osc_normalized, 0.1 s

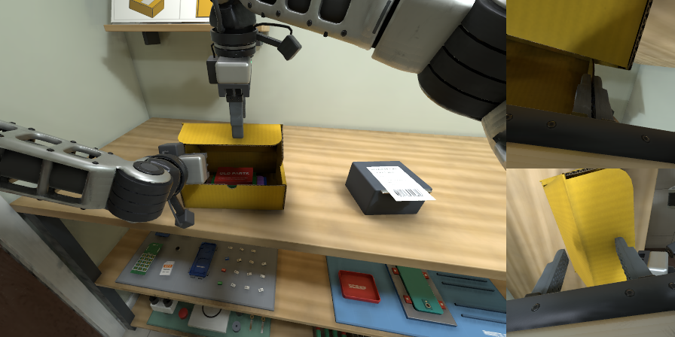R 509 27 993, 16 0 -99, -99 3 -16, 64. L 516 141 903, 94 1 -34, -3 100 -5, 2. Base. Head 0 34. Camera 128 0 1138, 83 0 -56, 0 -100 0

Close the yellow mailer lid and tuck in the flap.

[0.022, -0.010, -0.042, 0.000, 0.000, 0.000, -0.17, 0.000, 0.000, 0.000, 0.000, 0.000, 0.000, 1.00, 0.000, 0.000, 0.000, 0.000, 0.000]
